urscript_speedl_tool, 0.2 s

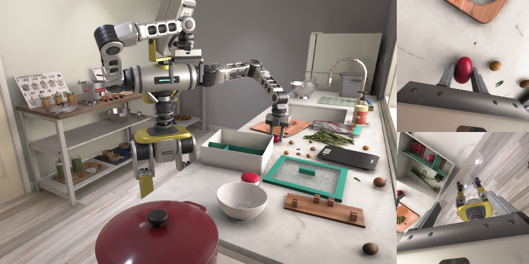R -48 161 1107, 0 100 0, -94 0 -35, 110. L 389 479 1283, 0 100 0, 87 0 -50, 37. Base. Camera 504, 0 33 95, 100 0 0

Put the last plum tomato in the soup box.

speedl(in_tool([0.000, 0.000, 0.000, 0.00, 0.00, 0.00]), a=5) # right
rq_move(0) # right
speedl(in_tool([-0.025, -0.003, -0.147, 0.00, 0.00, 0.04]), a=5) # left
rq_move(171) # left
set_base([0.000, 0.000, 0.00])
